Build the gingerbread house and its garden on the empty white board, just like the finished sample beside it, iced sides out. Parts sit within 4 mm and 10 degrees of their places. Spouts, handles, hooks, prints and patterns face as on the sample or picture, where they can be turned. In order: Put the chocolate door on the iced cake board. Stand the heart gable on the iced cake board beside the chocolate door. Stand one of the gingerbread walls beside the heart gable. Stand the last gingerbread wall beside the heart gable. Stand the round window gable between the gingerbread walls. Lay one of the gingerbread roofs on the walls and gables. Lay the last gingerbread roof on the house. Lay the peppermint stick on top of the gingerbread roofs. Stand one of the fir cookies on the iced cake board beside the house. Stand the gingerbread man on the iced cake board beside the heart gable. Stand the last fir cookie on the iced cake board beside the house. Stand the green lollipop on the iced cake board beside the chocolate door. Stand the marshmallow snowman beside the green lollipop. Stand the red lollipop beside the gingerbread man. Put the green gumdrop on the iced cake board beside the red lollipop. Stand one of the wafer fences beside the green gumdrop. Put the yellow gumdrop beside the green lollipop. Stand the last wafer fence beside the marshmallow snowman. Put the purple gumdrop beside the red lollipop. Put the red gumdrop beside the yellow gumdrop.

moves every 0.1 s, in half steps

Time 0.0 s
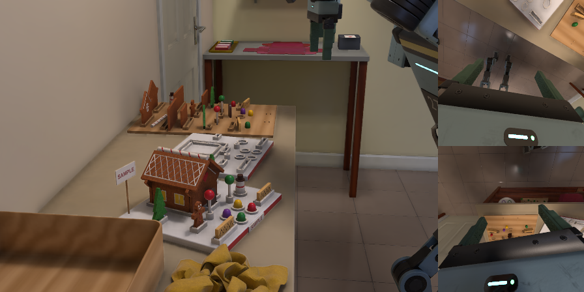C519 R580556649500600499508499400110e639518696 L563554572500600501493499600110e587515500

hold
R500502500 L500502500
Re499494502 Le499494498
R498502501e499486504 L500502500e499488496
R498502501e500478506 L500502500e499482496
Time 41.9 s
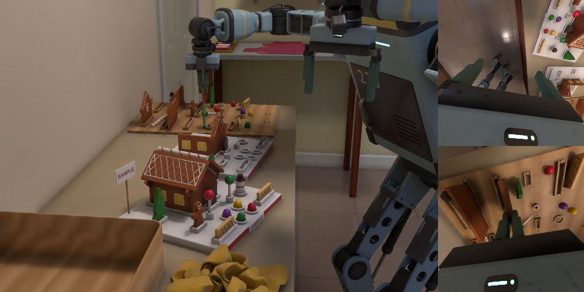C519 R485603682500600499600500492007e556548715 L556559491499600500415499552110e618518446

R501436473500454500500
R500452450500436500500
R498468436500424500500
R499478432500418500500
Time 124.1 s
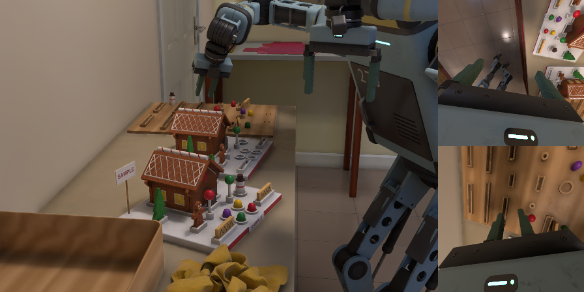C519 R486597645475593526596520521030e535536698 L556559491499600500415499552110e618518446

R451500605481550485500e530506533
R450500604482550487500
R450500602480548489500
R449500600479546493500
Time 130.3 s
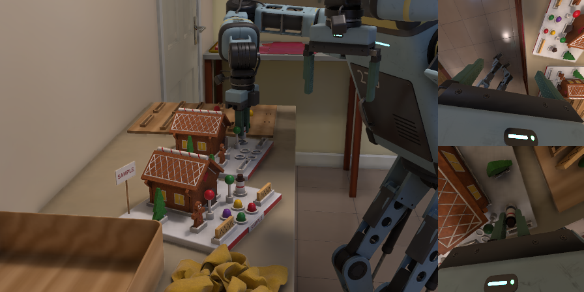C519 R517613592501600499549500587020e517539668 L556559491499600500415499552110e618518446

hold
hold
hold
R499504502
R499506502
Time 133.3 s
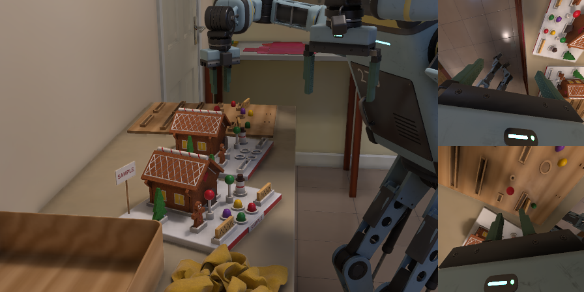C519 R500592633500600499587501549033e537536700 L556559491499600500415499552110e618518446

R479516558502516499500
R488524530
R494520510
R499510502
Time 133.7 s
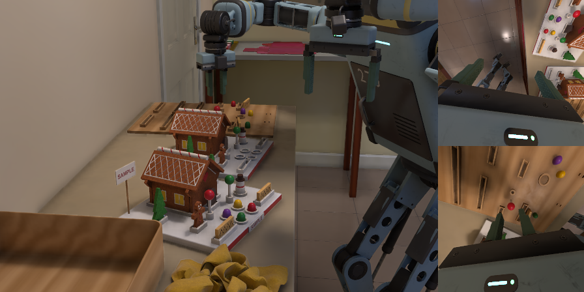C519 R497596639500600500589500545033e541538704 L556559491499600500415499552110e618518446

hold
hold
hold
R499510498
R499522498
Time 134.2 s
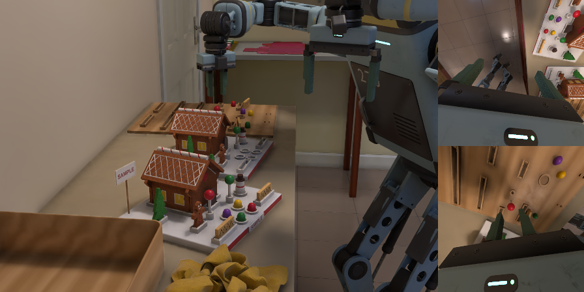C519 R497597639500600500589500545033e541538704 L556559491499600500415499552110e618518446

R499536498
R500544500499502502500
R500542500e501504502
R500534500500500500500
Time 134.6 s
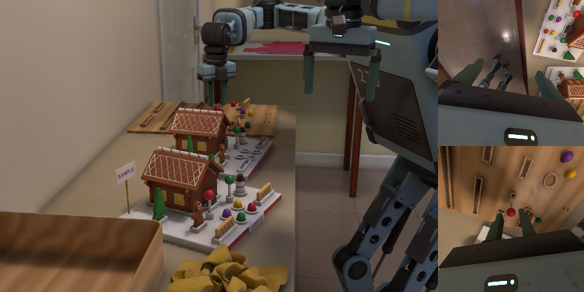C519 R498605639499600499590501544033e540540704 L556559491499600500415499553110e618518446

R499524498
R500516500
R501508502
hold
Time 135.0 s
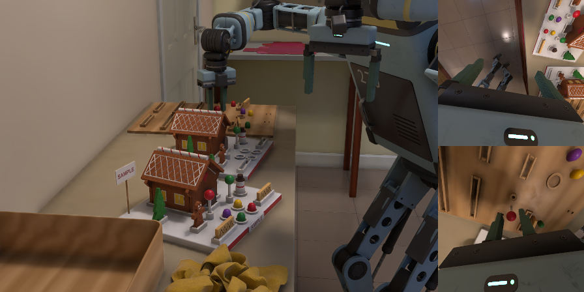C519 R497609639500600500589500545033e540541703 L556559491499600500415499552110e618518446

R500500500
R500500500500500500485
hold
R500500500
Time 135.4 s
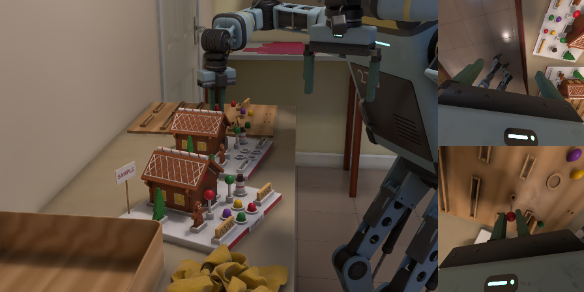C519 R497609639500600499589501545020e540541703 L556559491499600500415499552110e618518446

hold
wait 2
R500484500
R500464500
R499444498
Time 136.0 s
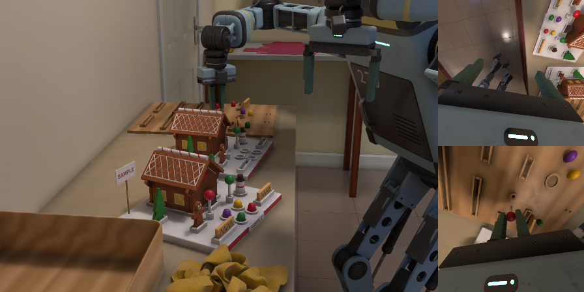C519 R497605639500600499589501545020e540540704 L556559491499600500415499552110e618518446

R501432489500496500500
R504428462500490500500
R507436431500486500500e464466460
R509450406500484500500e450462440
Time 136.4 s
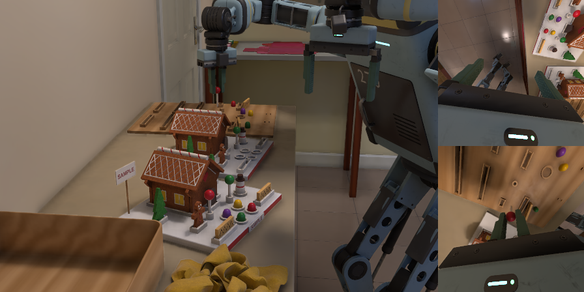C519 R498591631499600499587501550020e537535700 L556559491499600500415499552110e618518446

R509460393500482500500e444466427
R509468387500478500500e445470418
R509468387500476500500e450468410
R511468387500474500500e456466404
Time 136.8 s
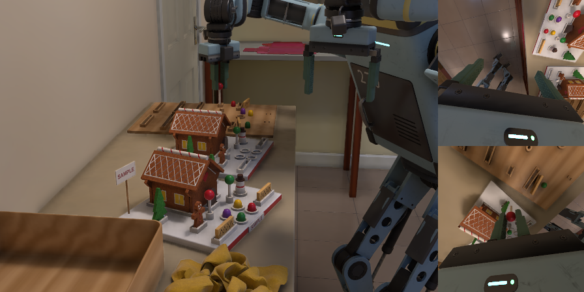C519 R501583608500600500578500563020e525528682 L556559491499600500415499552110e618518446

R511468387500474500500
R511470387499476498500
R509470387498476501500
R510480389498476501500
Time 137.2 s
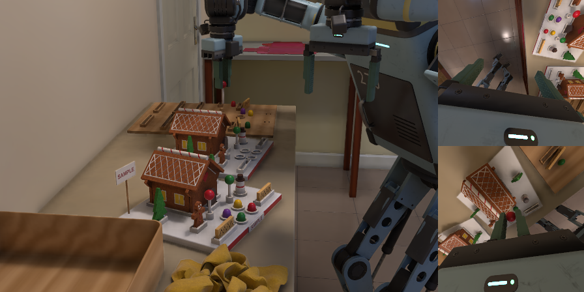C519 R503577584500600500565500576020e518523660 L556559491499600500415499552110e618519446

R511492391500478500500
R509516406500482500500
R507542429500486500500
R503570460498488501500
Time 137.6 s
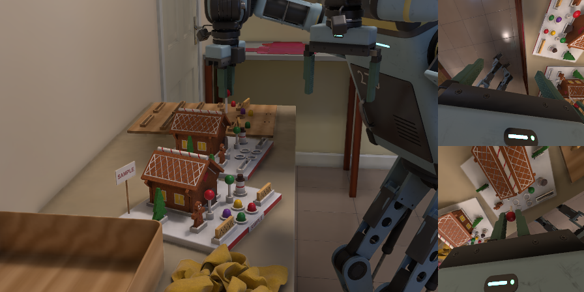C519 R506580564501600500553499585020e515524641 L556559491499600500415499552110e618519446

R499590484498490501500e492538486
R499592498
R500580500
R502560499
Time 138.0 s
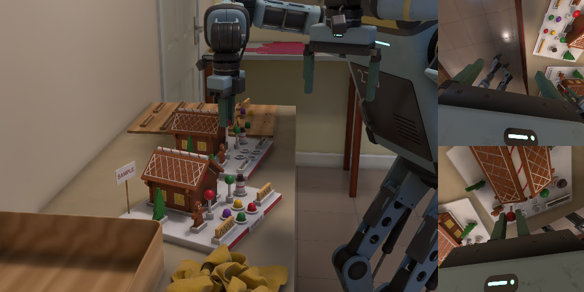C519 R506598561501600499549500587020e513532638 L556559491499600500415499552110e618518446

R500534500
R500514500
R501506502
R500500500
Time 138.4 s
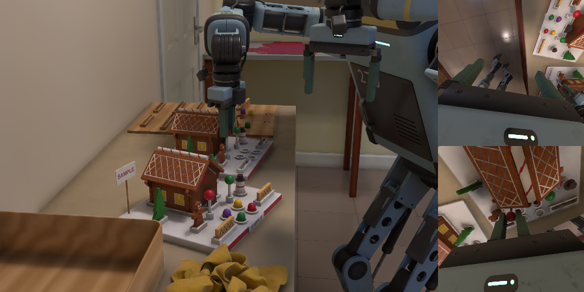C519 R506603561501600499550500587020e513535638 L556559491499600500415499552110e618518446

hold
hold
R498502501
R498506501
R500510500501500502500
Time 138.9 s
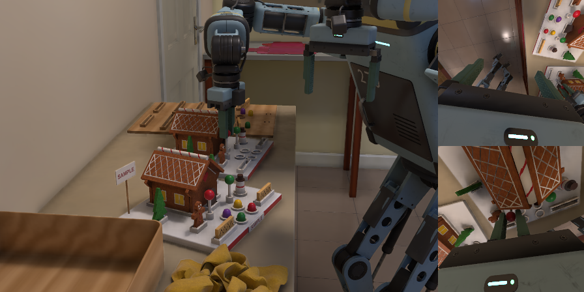C519 R506604561501600499550500587020e513535638 L556559491499600500415499552110e618518446

R500512500
R500516500
R500520500
R500518500
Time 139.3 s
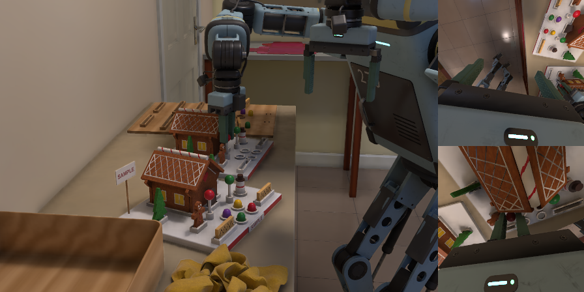C519 R506607561500600499550501587020e513537638 L556559491499600500415499552110e618518446

R500514500
hold
hold
hold
R500504500500500500509
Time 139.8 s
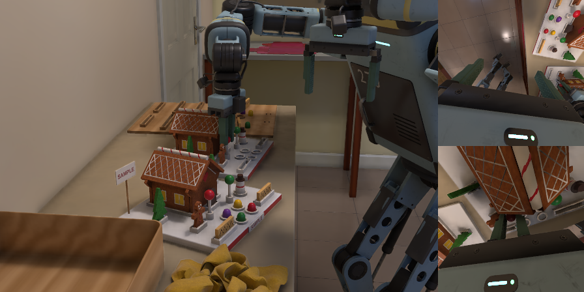C519 R506608561500600499550501587020e513537638 L556559491499600500415499552110e618518446

hold
hold
hold
R500490500
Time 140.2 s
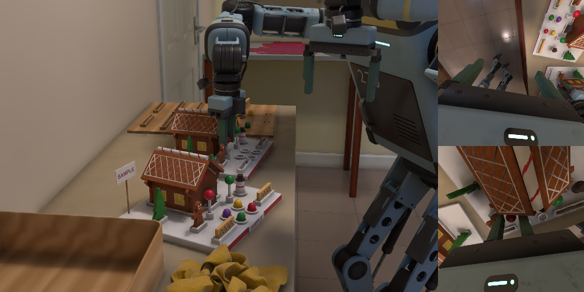C519 R506608561500600499549501587029e513538638 L556559491499600500415499552110e618518446

R500472500
R500448500
R501426502499498498500
R502418508499496498500
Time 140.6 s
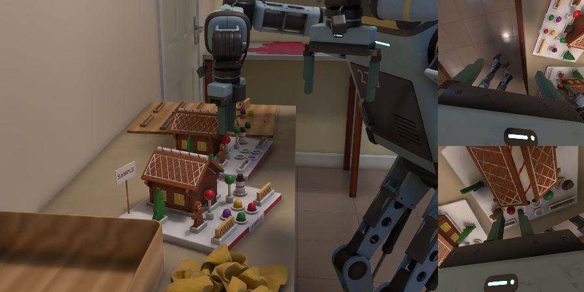C519 R506598561500600499549501587029e513533639 L556559491499600500415499552110e618518446

R504426520498494499500
R511450545498490499500
R518478578499486496500e507484577
R522504600498484494500
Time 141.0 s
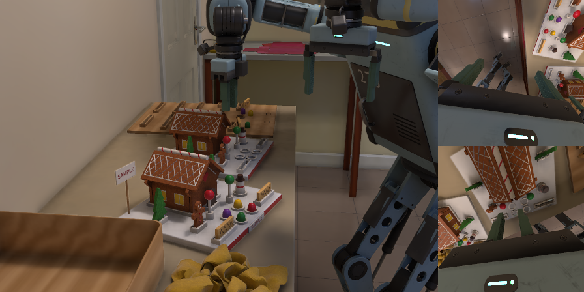C519 R508587571501600498543501590029e515527650 L556559491499600500415499552110e618518446

R524520607498480492500
R527530609498478492500
R527534609500476492500
R525534611500476492500
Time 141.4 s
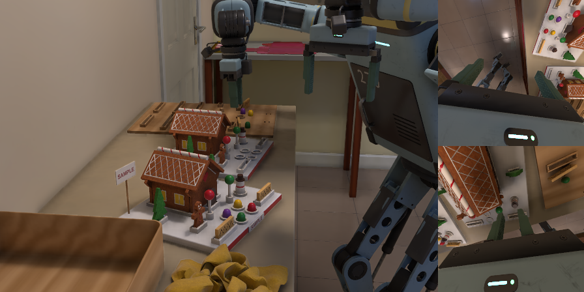C519 R513592594507600497528501596029e520532673 L556559491499600500415499552110e618518446

R525534611500478492500
R527534609500480492500
R526534607500480494500e561522589
R524534597500482494500e562516580
